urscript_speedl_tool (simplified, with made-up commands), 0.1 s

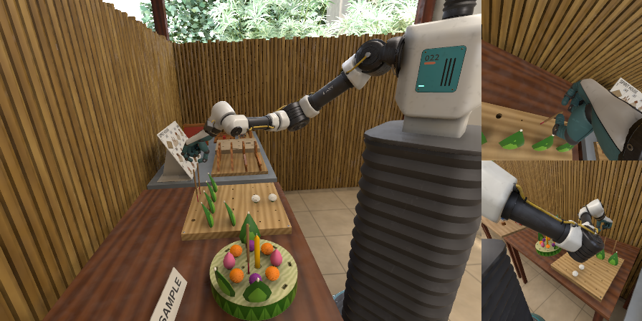R -189 305 859, -9 100 0, -97 -8 22, 9, tips 17 30 107, 18 64 108, 6 43 74, -9 41 66, -21 39 59. Base. Camera 493, -1 33 94, 100 4 0

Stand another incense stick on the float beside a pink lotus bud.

speedl(in_tool([-0.077, 0.065, 0.068, 0.02, -0.05, 0.19]), a=5)
rq_move(230)
set_thumb([0.000, 0.000, 0.000])
set_index([0.000, 0.000, 0.000])
set_middle([0.000, 0.000, 0.000])
set_ring([0.000, 0.000, 0.000])
set_little([0.000, 0.000, 0.000])
set_base([0.000, 0.000, 0.00])
